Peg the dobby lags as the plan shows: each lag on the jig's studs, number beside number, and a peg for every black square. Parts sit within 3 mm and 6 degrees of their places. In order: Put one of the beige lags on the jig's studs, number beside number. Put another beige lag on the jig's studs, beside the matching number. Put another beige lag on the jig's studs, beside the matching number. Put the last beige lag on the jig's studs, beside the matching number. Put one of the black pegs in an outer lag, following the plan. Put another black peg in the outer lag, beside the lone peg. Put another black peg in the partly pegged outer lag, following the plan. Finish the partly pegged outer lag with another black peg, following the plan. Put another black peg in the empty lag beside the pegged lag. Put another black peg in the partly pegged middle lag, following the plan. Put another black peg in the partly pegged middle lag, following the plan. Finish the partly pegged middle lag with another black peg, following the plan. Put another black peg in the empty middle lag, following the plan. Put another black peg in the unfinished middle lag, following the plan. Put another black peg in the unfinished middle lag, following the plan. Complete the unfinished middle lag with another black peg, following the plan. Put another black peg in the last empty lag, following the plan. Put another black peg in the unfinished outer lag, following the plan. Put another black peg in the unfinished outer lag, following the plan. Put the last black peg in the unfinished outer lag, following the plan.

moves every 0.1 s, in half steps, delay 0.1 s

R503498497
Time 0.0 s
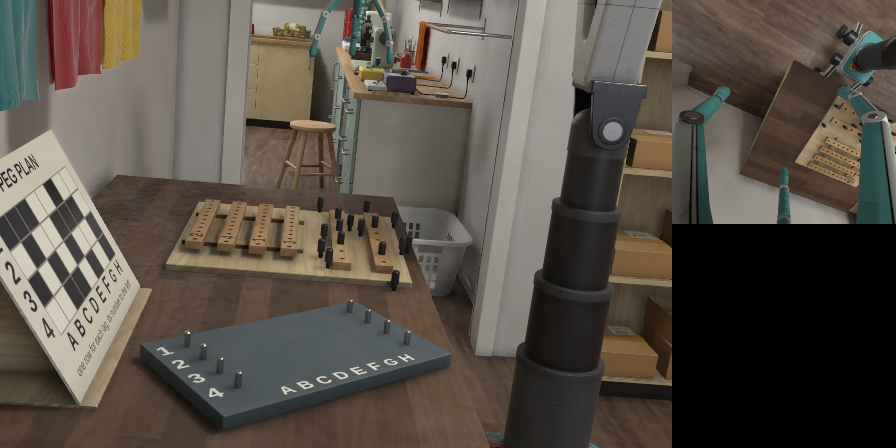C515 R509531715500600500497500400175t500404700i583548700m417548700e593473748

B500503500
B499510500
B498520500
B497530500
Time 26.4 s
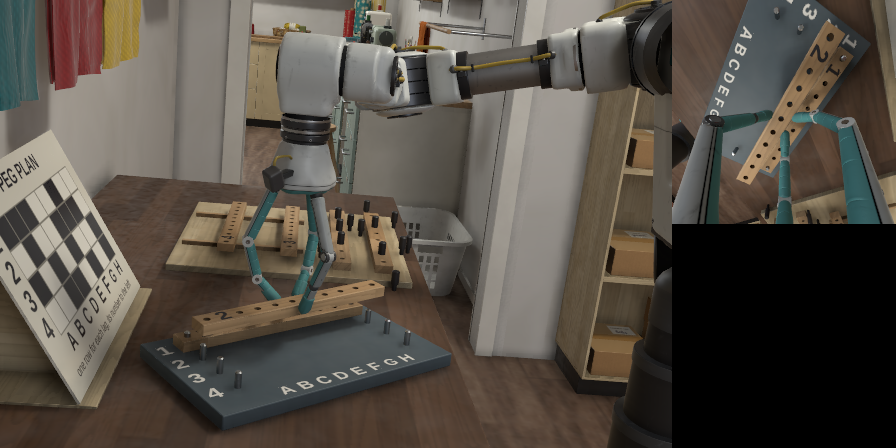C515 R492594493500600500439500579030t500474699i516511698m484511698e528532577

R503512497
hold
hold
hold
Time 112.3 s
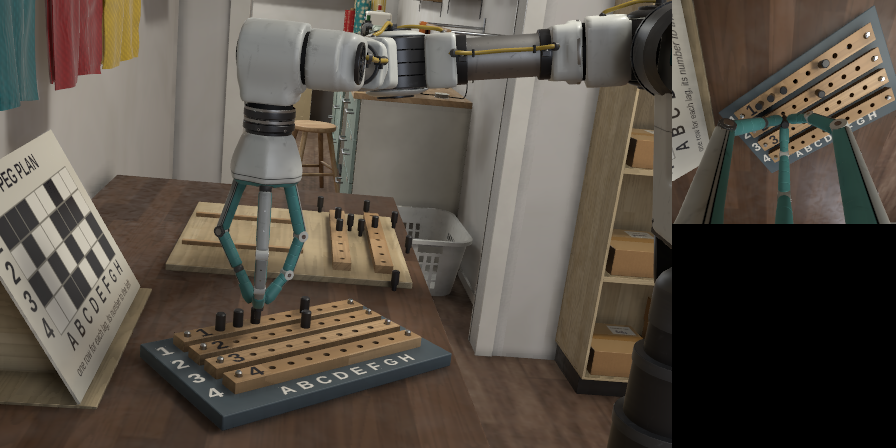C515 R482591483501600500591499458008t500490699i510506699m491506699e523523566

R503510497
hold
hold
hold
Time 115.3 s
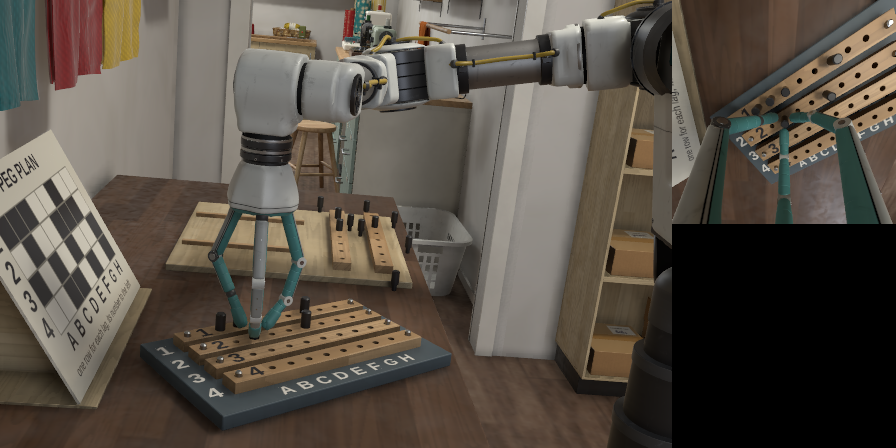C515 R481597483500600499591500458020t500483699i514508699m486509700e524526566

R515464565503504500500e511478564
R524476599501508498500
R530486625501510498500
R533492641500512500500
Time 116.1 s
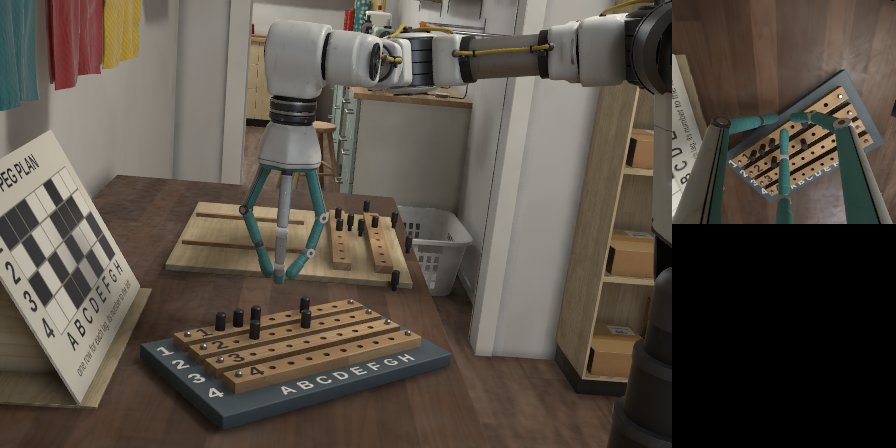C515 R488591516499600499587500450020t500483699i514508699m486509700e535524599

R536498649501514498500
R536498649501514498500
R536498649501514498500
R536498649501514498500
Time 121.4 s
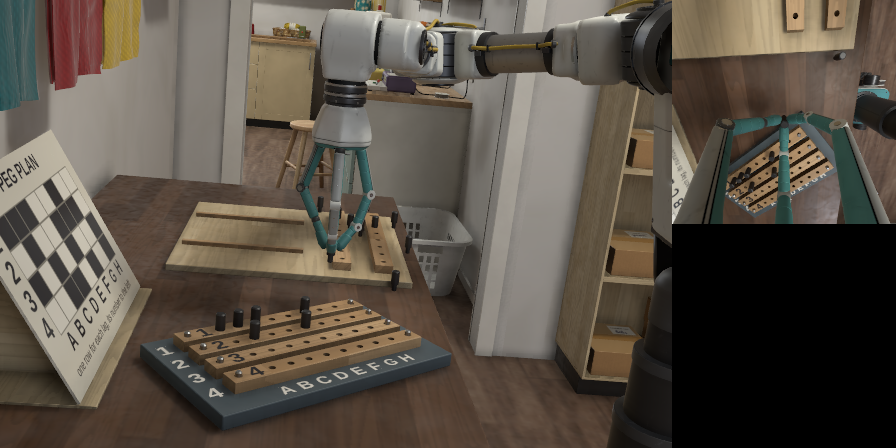C515 R504586528500600500587500450009t500489699i510506699m491505699e542521610

R493500350500486500500
R493502357500486500500
R494510380
R497522411499492502500
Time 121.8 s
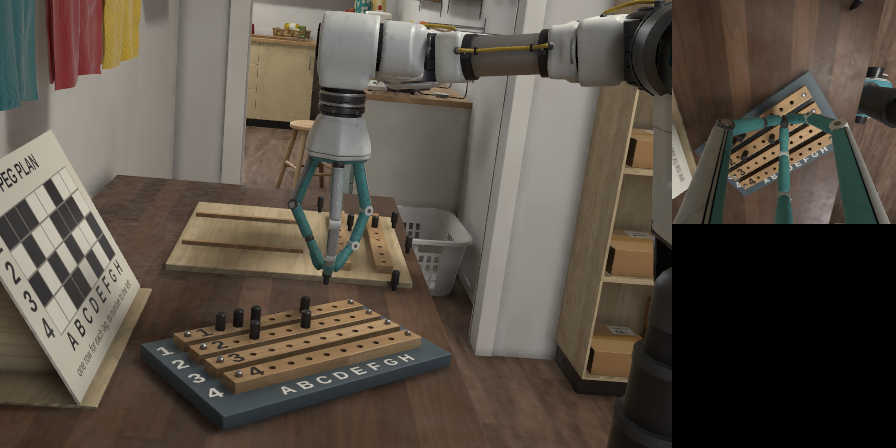C515 R502587506500600500590500457009t500489699i510506699m491505699e531523592

R500528445
R502526473
R502520488
R501514496
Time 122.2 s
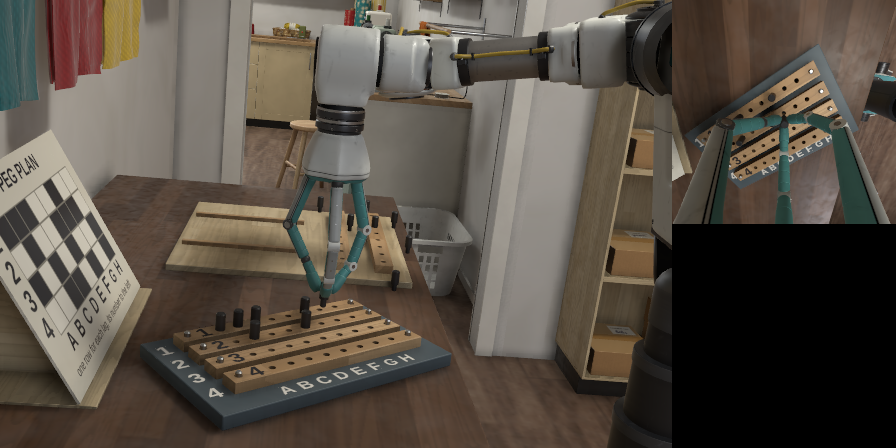C515 R502591499500600500591500458009t500489699i510506699m491505699e529525587

hold
hold
hold
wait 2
Ri490496496m507495497
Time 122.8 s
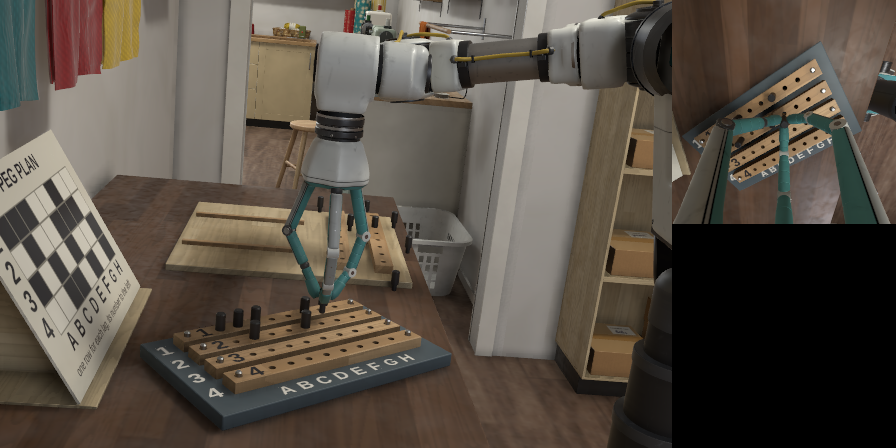C515 R502592499500600499591500458009t500489699i510506699m491505699e529526587

R504500498
hold
hold
Ri493494497m509496497
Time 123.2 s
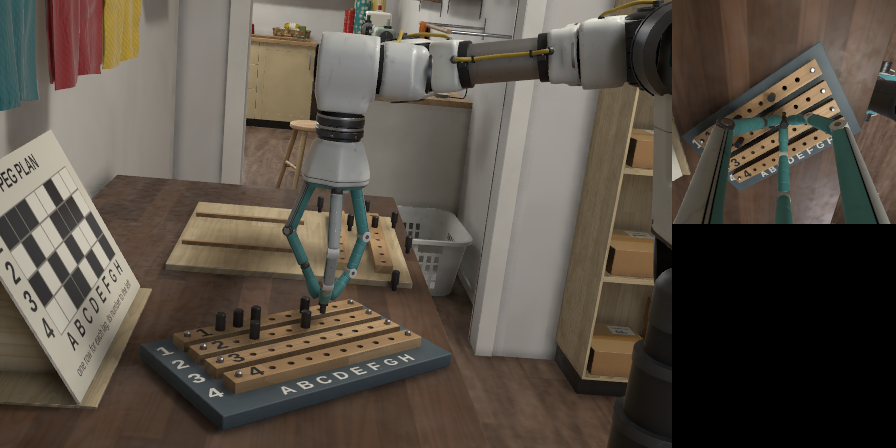C515 R502593499500600499591500458009t500489699i508507699m490504699e529526587

hold
hold
R501508498
R501518498
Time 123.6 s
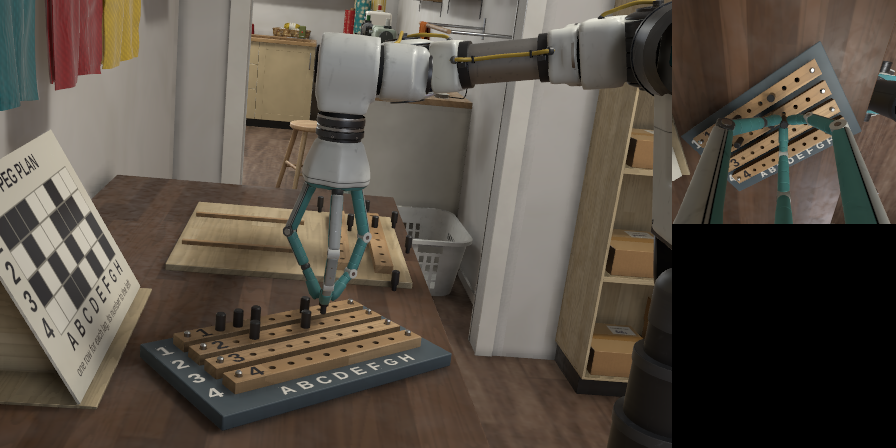C515 R502593499500600499591500458009t500489699i509506699m490505699e529526587

R501526498
R501526498
R503524497
R503522497t500504499i495495498m507498498
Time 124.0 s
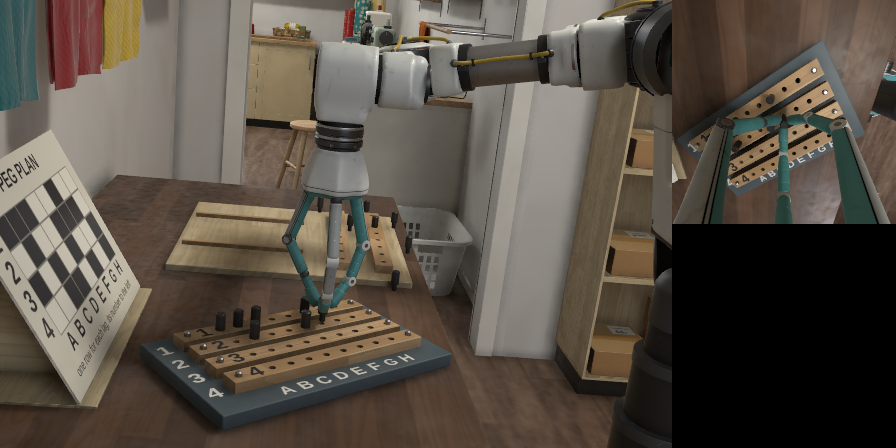C515 R502597499500600499591500458009t500489699i509506699m490505699e530529587

R503516497t500501499i498498499m502499499
Rt500499500i500501500m499500500
Rt500499500i501501500m499500500
Rt500498500i501501500m498501500
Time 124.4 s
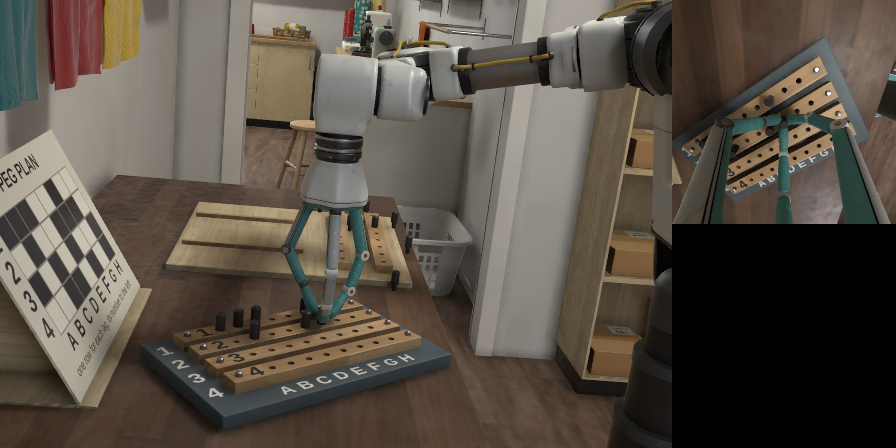C515 R502599499500600499591500458011t500488699i510507699m489505699e530530586

Rt500498500i502501500m498501500
Rt500497500i502502500m497502500
Ri502501500m497502500
Ri502501500m498502500
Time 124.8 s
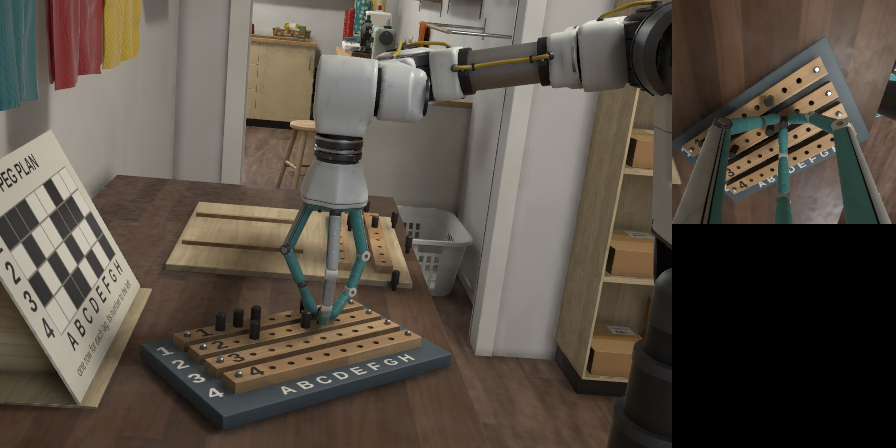C515 R502599499500600499591500458017t500485699i512508699m487507699e530530587

Rt500499500i502500500
hold
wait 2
R501482498
R503466500
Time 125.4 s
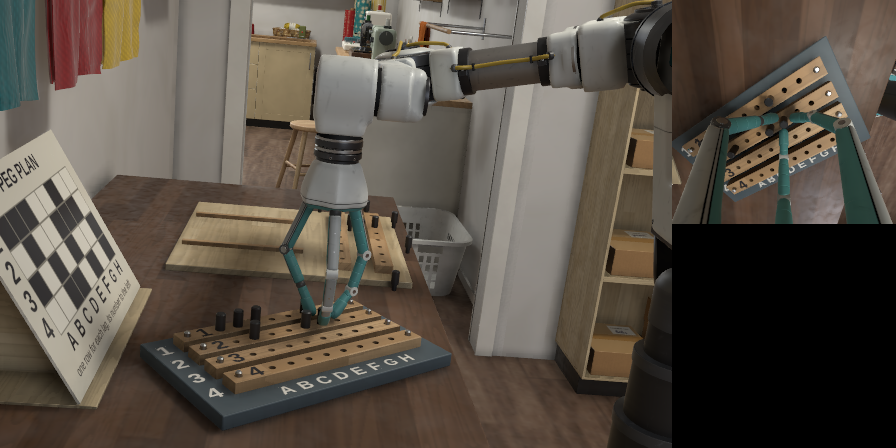C515 R502599499500600499591500458020t500484699i514508699m485508700e530530587

R507454511
R512454526
R523464559501502498500
R534476589
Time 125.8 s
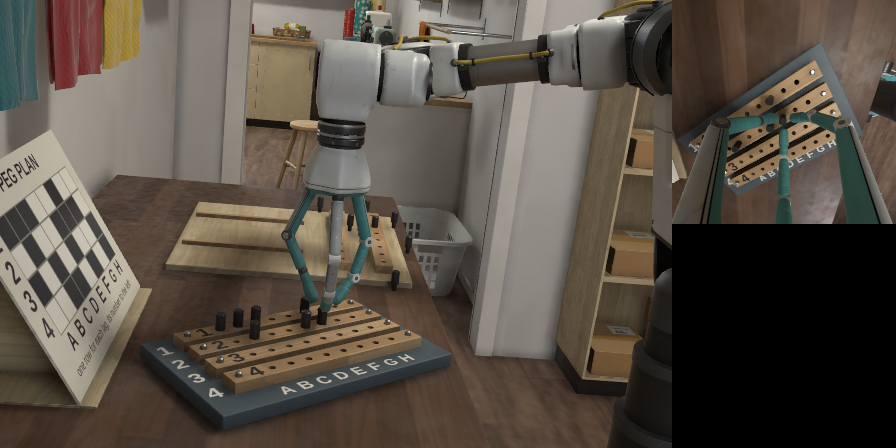C515 R503593501500600499591500458020t500484699i514508699m485508700e531526590

R545486617501504498500e562482613
R551492632500504500500
R554496637500506500500
R554498640
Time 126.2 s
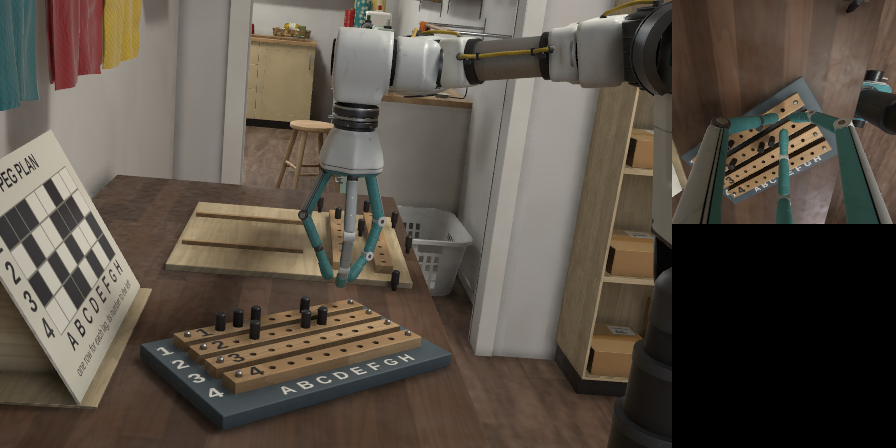C515 R509591519500600499590500457020t500484699i514508699m485508700e541524608

R554498640501506498500
R554498640
R554498640501506498500
R554498640
